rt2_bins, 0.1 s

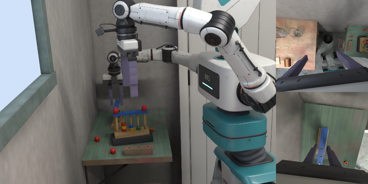R 426 -625 122, 0 -1 -100, -97 25 -1, 42. L 474 121 415, 0 0 -100, 0 -100 0, 128. Base. Camera 674 1291 750, -18 -94 -28, -98 21 -6

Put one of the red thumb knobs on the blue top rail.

0 130 131 137 127 128 132 171 128 128 128 128 128 128 0 128 128 128
